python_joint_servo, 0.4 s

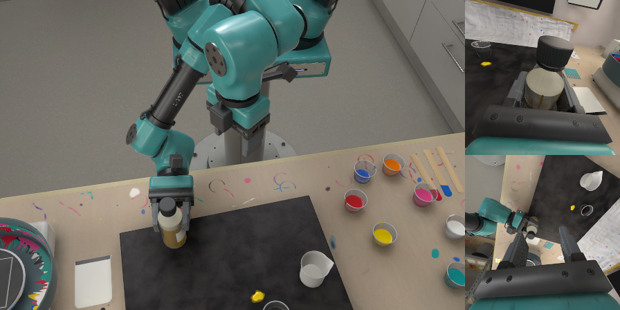R joints -23 37 79 -19 73 80, 669 -98 360, 1 0 -100, 76 65 1, 57. L joints -42 76 79 46 -67 142, 695 -242 115, 100 -4 -7, -4 -100 0, 51. Camera 1159 -149 957, -60 5 -80, 9 100 0
right.servo_j([-0.407, 0.649, 1.374, -0.334, 1.270, 1.400])
right.gripper.move(0.057)
left.servo_j([-0.736, 1.324, 1.375, 0.799, -1.163, 2.482])
left.gripper.move(0.051)

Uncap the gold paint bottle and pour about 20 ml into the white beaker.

right.servo_j([-0.408, 0.649, 1.375, -0.335, 1.270, 1.532])
left.servo_j([-0.736, 1.317, 1.377, 0.801, -1.160, 2.478])
left.gripper.move(0.041)
